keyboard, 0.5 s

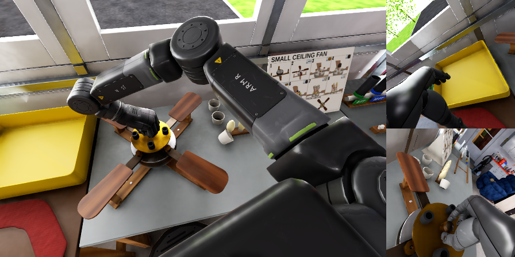R -146 476 352, 9 100 1, 99 -9 11, 12, tips 15 26 125, 15 64 126, 6 43 74, -10 40 66, -21 39 59. L -520 317 160, 0 100 0, 47 0 -88, 96, tips 15 12 123, 21 -106 124, 4 -106 125, -13 -107 122, -28 -104 102. Base. Head -28 52. Camera 642, 0 79 61, 100 -1 0

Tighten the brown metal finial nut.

R> a1 e10 x12 thumb 7 40 -27 index 10 -38 -29 middle 0 0 -5 ring 0 0 -5 little 1 1 -5
